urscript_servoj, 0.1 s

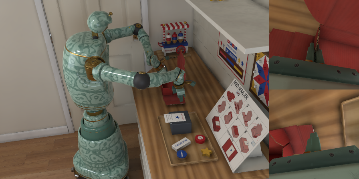R joints 103 42 -110 85 115 -71 63, 587 -225 56, 15 17 -97, -2 -98 -18, 0. L joints 103 26 -125 104 52 -69 125, 592 126 22, 68 -1 -73, -1 -100 0, 3. Torso joints 277. Base. Camera 266 -1676 1072, 2 85 -53, 99 -7 -8
servoj([1.8063, 0.7253, -1.9117, 1.4916, 2.0139, -1.2310, 1.1068]) # right
rq_move(255) # right
servoj([1.7983, 0.4536, -2.1733, 1.8073, 0.9158, -1.2039, 2.1792]) # left
rq_move(248) # left
set_torso([0.277])
set_base([0.000, 0.000, 0.0000])

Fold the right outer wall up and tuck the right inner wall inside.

servoj([1.6343, 0.8232, -1.7914, 1.4167, 2.1100, -1.0726, 0.8100]) # right
servoj([1.7886, 0.4540, -2.1746, 1.8040, 0.8983, -1.1995, 2.1852]) # left
rq_move(255) # left
set_base([0.000, 0.000, 0.0003])
